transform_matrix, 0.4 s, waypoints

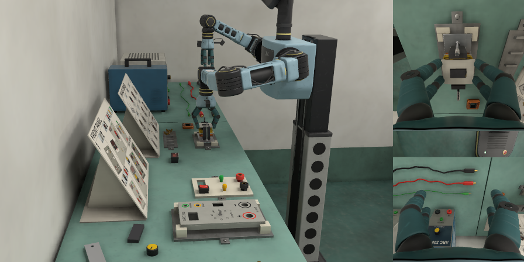R 313 -456 267, 0 0 -100, 0 100 0, 112, tips 19 -66 131, 19 66 131, -19 66 131, -19 -66 131. L 377 8 81, 0 0 -100, 100 -3 0, 53, tips 19 34 131, 19 -35 131, -19 -35 131, -19 35 131. Base. Camera 608 1778 635, -10 -94 -31, -99 11 1
right matrix: -1.000 -0.001 -0.002 0.313 -0.001 1.000 0.002 -0.456 0.002 0.002 -1.000 0.267; gripper: 0.112; thumb: 0.019 -0.066 0.131; index: 0.019 0.066 0.131; middle: -0.019 0.066 0.131; ring: -0.019 -0.066 0.131
left matrix: 0.033 0.999 0.004 0.377 0.999 -0.033 -0.004 0.008 -0.004 0.004 -1.000 0.081; gripper: 0.053; thumb: 0.019 0.034 0.131; index: 0.019 -0.035 0.131; middle: -0.019 -0.035 0.131; ring: -0.019 0.035 0.131
base: 0.000 0.000 0.000

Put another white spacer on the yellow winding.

right matrix: -1.000 -0.001 -0.001 0.313 -0.001 1.000 0.002 -0.455 0.001 0.002 -1.000 0.267
left matrix: 0.033 0.999 0.004 0.377 0.999 -0.033 -0.005 0.008 -0.005 0.004 -1.000 0.070; gripper: 0.038; thumb: 0.019 0.027 0.130; index: 0.019 -0.024 0.130; middle: -0.019 -0.023 0.129; ring: -0.019 0.024 0.129
